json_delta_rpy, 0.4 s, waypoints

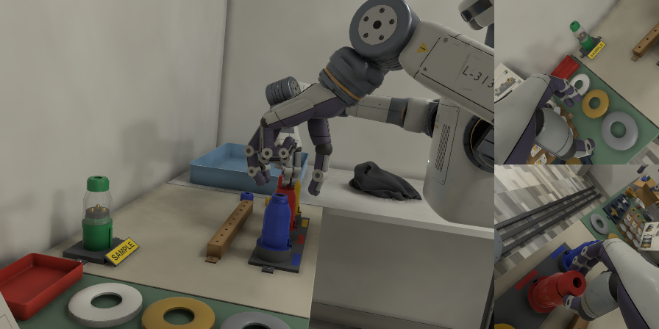R 450 -26 936, 1 0 -100, -28 96 0, 34, tips 13 22 124, 24 71 125, 5 71 125, -10 41 57, -21 41 52. L 416 385 1034, 0 0 -100, -97 26 0, 59, tips 15 -10 124, 24 -84 126, 6 -84 126, -10 -40 66, -21 -39 60. Camera 374 938 1171, 17 -96 -21, -98 -20 9

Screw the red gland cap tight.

{"right": {"position": {"x": -0.4, "y": 1.5, "z": -0.1}, "rotation": {"roll": 0.7, "pitch": 0.2, "yaw": -39.8}, "grip": 0.22, "thumb": {"thumb_x": 1.9, "thumb_y": 5.4, "thumb_z": -1.0}, "index": {"index_x": -0.7, "index_y": -3.9, "index_z": -0.9}, "middle": {"middle_x": 0.9, "middle_y": -2.5, "middle_z": -0.6}, "ring": {"ring_x": -0.9, "ring_y": 2.4, "ring_z": -2.2}, "little": {"little_x": 0.1, "little_y": 0.7, "little_z": -1.4}}, "left": {"position": {"x": 0.2, "y": 0.6, "z": -0.7}, "thumb": {"thumb_x": -0.2, "thumb_y": 0.0, "thumb_z": 0.1}, "index": {"index_x": 0.1, "index_y": -0.2, "index_z": 0.0}, "middle": {"middle_x": 0.0, "middle_y": -0.2, "middle_z": 0.0}, "little": {"little_x": 0.2, "little_y": -0.4, "little_z": -0.1}}}
